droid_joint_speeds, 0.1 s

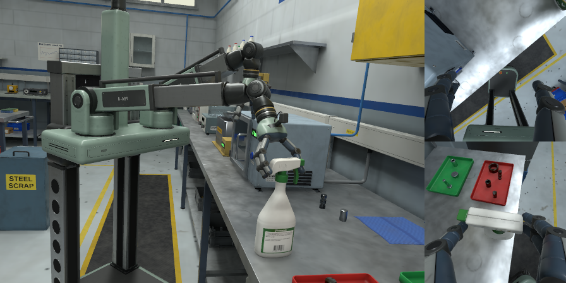R joints -10 97 230 -25 -67 133, 819 -135 237, 55 -30 -78, -49 -87 -1, 94, tips 0 -58 147, 12 54 147, -12 54 147. L joints -2 115 114 0 -115 92, 535 152 325, 0 0 -100, 0 -100 0, 126, tips 0 75 145, 12 -74 147, -12 -74 147. Torso joints 715. Camera 1132 -914 457, -56 80 -19, 81 58 7

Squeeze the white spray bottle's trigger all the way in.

[0.03, -0.04, 0.016, 0.01, 0.04, -0.01, 0.37, 0.000, 0.126, 0.007, 0.000, -0.122, 0.002, 0.000, -0.122, 0.002, 0.00, 0.00, 0.000, 0.00, 0.00, 0.00, 0.00, 0.000, 0.000, 0.000, 0.000, 0.000, 0.000, 0.000, 0.000, 0.000, 0.000]
